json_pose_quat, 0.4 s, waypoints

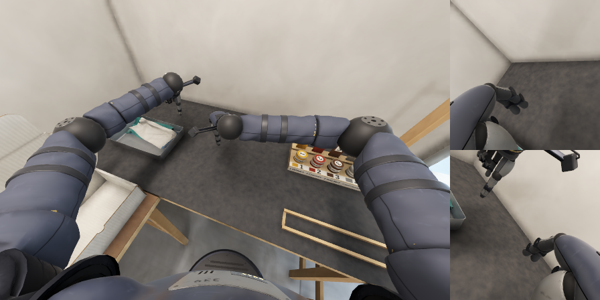R 591 86 1003, 29 10 -95, 90 31 30, 94, tips 15 -8 124, 24 101 125, 7 101 125, -10 40 66, -22 40 59. L 753 305 1006, 14 10 -99, -79 -59 -17, 84, tips 15 3 124, 24 -96 125, 6 -96 125, -10 -40 66, -21 -39 60. Base. Head 5 50. Camera 128 6 1437, 64 6 -77, 9 -100 0
{"right": {"position": [0.591, 0.086, 1.003], "rotation": [0.088, 0.574, 0.805, 0.126], "gripper": 0.094, "thumb": [0.015, -0.008, 0.124], "index": [0.024, 0.101, 0.125], "middle": [0.007, 0.101, 0.125], "ring": [-0.010, 0.040, 0.066], "little": [-0.022, 0.040, 0.059]}, "left": {"position": [0.753, 0.305, 1.006], "rotation": [0.074, -0.891, 0.446, -0.040], "gripper": 0.084, "thumb": [0.015, 0.003, 0.124], "index": [0.024, -0.096, 0.125], "middle": [0.006, -0.096, 0.125], "ring": [-0.010, -0.040, 0.066], "little": [-0.021, -0.039, 0.060]}, "base": [0.000, 0.000, 0.000], "head": [0.086, 0.871]}

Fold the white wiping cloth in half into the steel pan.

{"right": {"position": [0.590, 0.086, 1.003], "thumb": [0.015, -0.008, 0.125], "middle": [0.006, 0.101, 0.125], "little": [-0.021, 0.040, 0.059]}, "left": {"position": [0.752, 0.305, 1.005], "gripper": 0.083, "little": [-0.021, -0.039, 0.059]}, "base": [-0.035, 0.003, -0.173], "head": [0.088, 0.872]}
